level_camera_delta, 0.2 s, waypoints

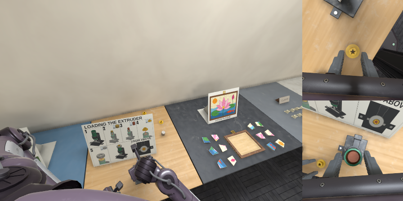R -59 645 165, -20 93 29, 81 -1 59, 46. L -158 759 46, 24 95 19, 65 -1 -76, 35. Base. Head 14 45. Camera 821, 0 71 71, 100 0 0

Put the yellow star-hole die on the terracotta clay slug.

R502485498 L501515500501500500500 B500500500 E500501
